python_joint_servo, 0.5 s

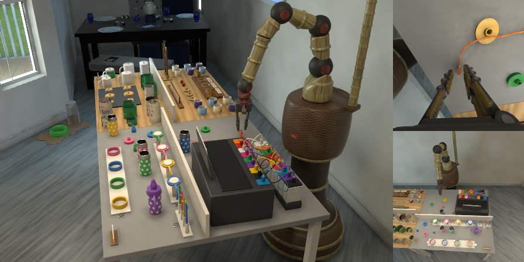R joints 30 10 50 101 -26 22 125, 374 -250 65, -11 -13 -99, 77 -64 1, 28. Torso joints 287. Base. Camera 1840 1162 1102, -55 -69 -47, -78 63 -1
arm.servo_j([0.520, 0.169, 0.869, 1.770, -0.458, 0.392, 2.177])
arm.gripper.move(0.028)
torso.move(0.287)
base.move(0.000, 0.000, 0.000)

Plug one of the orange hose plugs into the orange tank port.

arm.servo_j([0.520, 0.191, 0.900, 1.742, -0.492, 0.374, 2.217])
